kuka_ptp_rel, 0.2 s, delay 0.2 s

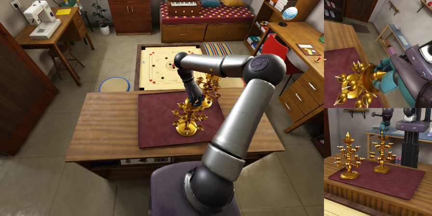R joints 35 57 57 86 128 -102 -1, 488 -78 1089, 1 0 -100, -84 -54 -1, 21, tips 13 29 123, 24 64 125, 6 66 125, -10 42 56, -22 42 51. Torso joints 841. Base. Head -6 54. Camera 16 146 1717, 58 -6 -82, -10 -100 0

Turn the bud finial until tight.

PTP_REL {A1 4.09, A2 0.01, A3 -0.71, A4 -0.80, A5 9.62, A6 5.28, A7 15.57}
GRIP(6.6)
